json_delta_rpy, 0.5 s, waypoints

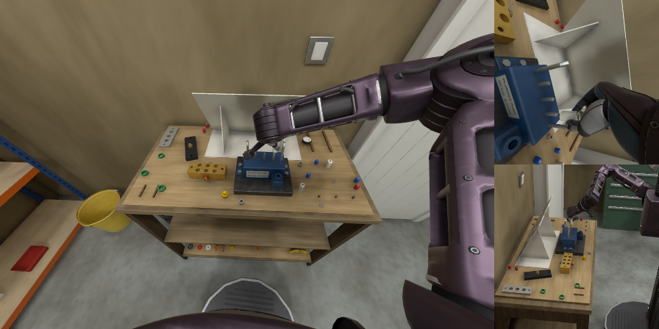R 531 -41 178, 20 -46 -87, 92 40 0, 6, tips 13 26 104, 13 52 105, 5 37 54, -8 35 48, -18 35 44. Base. Head 6 49. Camera 129 7 537, 65 7 -75, 11 -99 0

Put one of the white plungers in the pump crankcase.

{"arm": {"position": {"x": 0.9, "y": 0.8, "z": -7.8}, "rotation": {"roll": 0.1, "pitch": -0.4, "yaw": 0.0}, "grip": 0.00, "thumb": {"thumb_x": -0.1, "thumb_y": 7.8, "thumb_z": -1.9}, "index": {"index_x": 1.0, "index_y": -7.6, "index_z": -2.1}, "middle": {"middle_x": 0.0, "middle_y": 0.0, "middle_z": -0.1}, "ring": {"ring_x": -0.1, "ring_y": -0.3, "ring_z": 0.3}, "little": {"little_x": 0.5, "little_y": -0.8, "little_z": 0.5}}}
